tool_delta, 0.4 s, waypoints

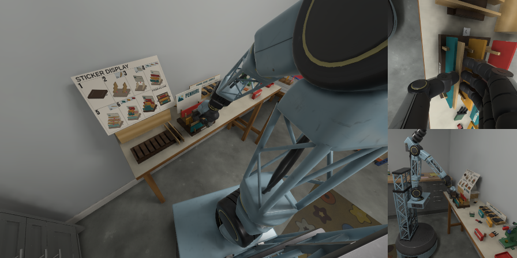R 47 561 572, -27 90 34, -56 -43 71, 3, tips 0 2 168, 30 29 179, 0 28 179, -30 28 179. Base. Camera 1508, 0 74 67, 100 0 0

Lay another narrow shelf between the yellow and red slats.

R500500500499499501504t500500500i500504499m500504499r500504499 B500500500
